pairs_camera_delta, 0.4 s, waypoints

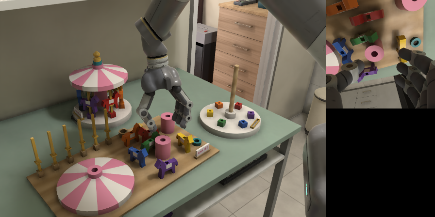R 9 40 943, 13 92 38, 92 -25 31, 64, tips 0 -44 176, 30 42 178, 0 42 178, -30 42 178. Base. Camera 635, 1 -87 -50

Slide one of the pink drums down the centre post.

position x=-11 y=+16 z=+0 rotation rx=-0.1 ry=-1.7 rz=-0.7 grip=+1 thumb thumb_x=+0 thumb_y=-1 thumb_z=+0 index index_x=+0 index_y=+0 index_z=+0 middle middle_x=+0 middle_y=+0 middle_z=+0 ring ring_x=+0 ring_y=+0 ring_z=+0
